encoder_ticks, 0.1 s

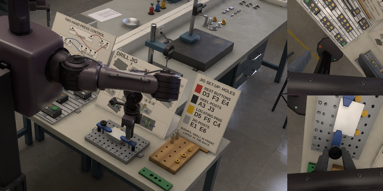R joints 89 66 -119 118 -63 -14 -146, 358 -284 101, 0 0 -100, 97 24 0, 28. L joints 166 49 -136 124 -83 46 -172, 368 249 453, 0 0 -100, 64 -77 0, 110. Torso joints 875. Base. Camera -858 -992 1274, 73 39 -57, 52 -85 8
3058,2803,699,3387,1326,1891,391,28,3936,2601,499,3454,1101,2566,89,110,875,0,0,2048

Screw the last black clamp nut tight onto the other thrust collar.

3052,2802,696,3383,1334,1886,386,19,3937,2602,499,3455,1101,2567,89,110,875,0,0,2048
